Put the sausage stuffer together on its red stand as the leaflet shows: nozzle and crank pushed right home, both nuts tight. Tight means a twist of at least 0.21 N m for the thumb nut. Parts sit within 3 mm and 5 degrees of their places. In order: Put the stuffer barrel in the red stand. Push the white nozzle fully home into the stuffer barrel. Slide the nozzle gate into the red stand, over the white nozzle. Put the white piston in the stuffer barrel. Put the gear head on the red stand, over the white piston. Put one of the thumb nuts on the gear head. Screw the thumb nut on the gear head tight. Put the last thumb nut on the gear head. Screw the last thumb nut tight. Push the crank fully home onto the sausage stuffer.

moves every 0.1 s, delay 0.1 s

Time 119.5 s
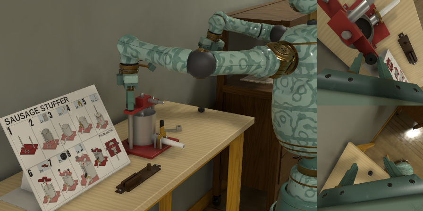C518 R560628819475596509592521532071e645592809 L477634670500600500515500401040e534582627

L501499499501456500500
L501499499501446500500
L501499499500443500500
L501500499500443500500
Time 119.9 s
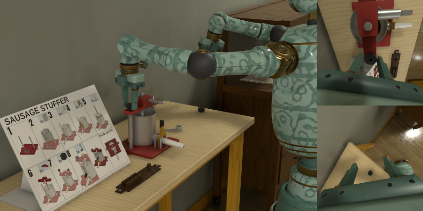C518 R560628819475596509592521532071e645592809 L477633669500600500573500432040e535583626

L502500500500442500500
L501499500500443500500
L501499500500443500500e499498500
L501500500500443500500
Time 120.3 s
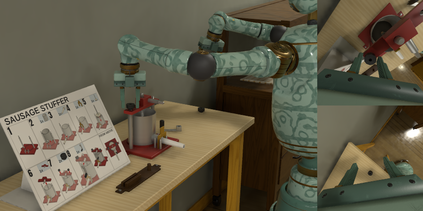C518 R560628819475596509592521532071e645592809 L477633669500600500600500502040e534583626

L501499500500442501500
L501500500500443500500
L501500500500444500500
L501500500500442500500
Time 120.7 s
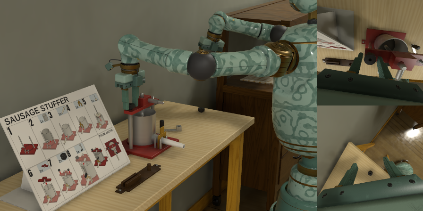C518 R560628819475596509592521532071e645591809 L478633669501600499554500584040e535583626

L501499500500442500500
L500499500500443500500
L500499501500442500500
Re500500501 L500499501500442500500e500497500
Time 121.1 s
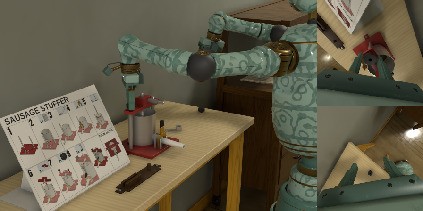C518 R560628819475596509592521532071e645591809 L478633669501600499470501595040e534584626

L500500500500443501500
L500499500500443501500
L501500500500443500500
L500499500501443500500
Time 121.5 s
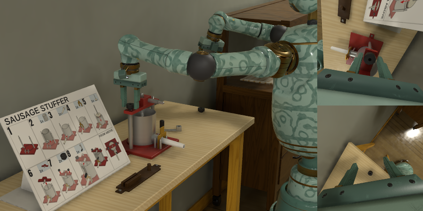C518 R560628819475596509592521532071e645591809 L477633669500600500407500538040e534584626

L500499500501443500500
L500500499500443500500
L500499499500443500500
L500499500501444500500
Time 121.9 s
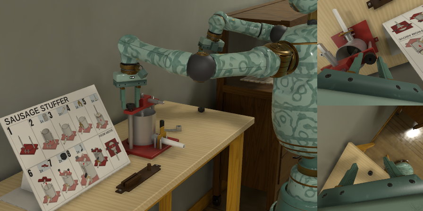C518 R560628819475596509592521532071e645591809 L477633669500600500407500464040e534584626

L501500500501450500500
L501500499500470500500
L500499499500490500460
L500499500
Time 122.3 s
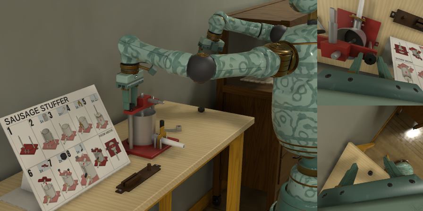C518 R560628819475596509592521532071e645591809 L477633669500600500451500413040e534585626

L501499500500500500500
hold
L500499500500504500500
L500499500500524500500
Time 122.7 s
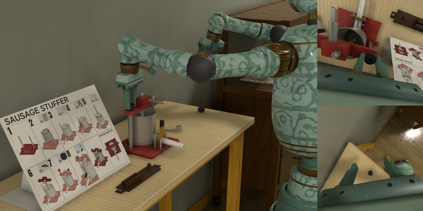C518 R560628819475596509592521532071e645591809 L477633669500600500451500413030e534585626

Re500500500 L501499500500545500500e500496500
L501500500500555500500
L501500500500557500500
L501500500500557500500
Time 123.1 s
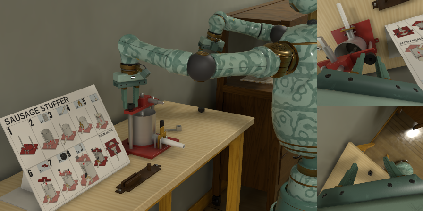C518 R560628819475596509592521532071e645591809 L477633669500600500408500462030e534584626

L501500500499557500500
L501500500499558500500
L500500500500558500500
L500500500500557500500
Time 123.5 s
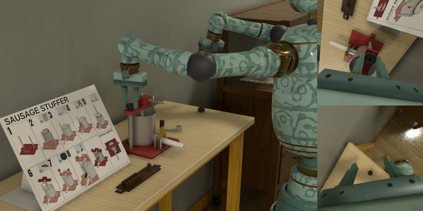C518 R560628818475596509592521532071e645591809 L478633669501600500412500547030e534584626

L500500499499557501500
L500500499500558501500
Re500500500 L500500499500558501500e500496500
L500500500499558501500
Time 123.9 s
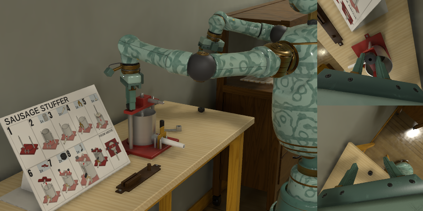C518 R560628819475596509592521532071e645591809 L478633669501600500479500598030e534584626

L499500500500557501500
L499500500500557501500
L499500500500557501500
L499500500500558501500
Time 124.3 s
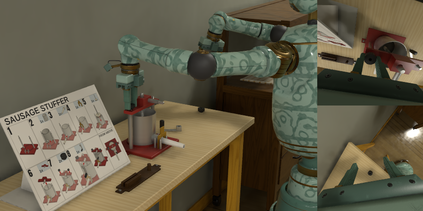C518 R560628819475596509592521532071e645591809 L478633669501600500562500579030e535583626

L499500500500559501500
L499500500500558501500
L499500501500557501500
L499500501500558501500
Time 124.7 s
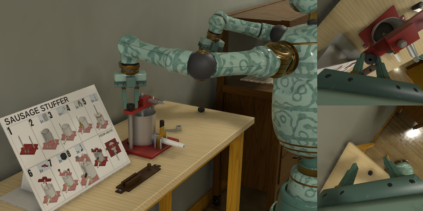C518 R560628819475596509592521532071e645591809 L478633669501600499599500513030e535583626

L500500501500558501500
Re500500500 L500500501500558501500e501496499
L500500501500557500500
L500500501500556500500
